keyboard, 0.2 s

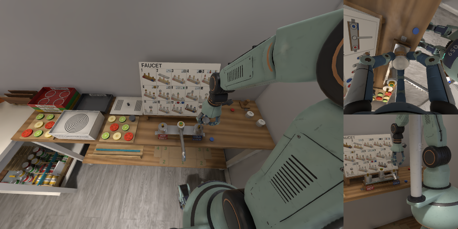R 182 534 328, 1 100 0, -22 0 -98, 32, tips 0 -23 146, 20 11 146, -22 13 146. Base. Camera 689, 0 82 57, 100 0 0

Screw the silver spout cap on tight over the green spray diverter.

> a41 r12 s4 q5 x15
